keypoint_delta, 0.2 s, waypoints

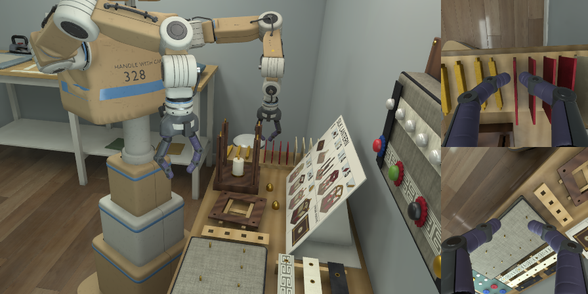R -81 416 732, 0 100 0, 84 0 55, 36, tips 0 -26 146, 0 26 146. L 206 580 1306, 3 97 23, 99 1 -17, 10, tips 0 14 146, 0 -13 147. Base. Camera 668, 1 43 90, 100 -3 0

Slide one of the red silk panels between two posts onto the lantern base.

R500500499503500503496500499t500499500i500500500 L500511500492501502510501499t500495500i500505500 B500500500
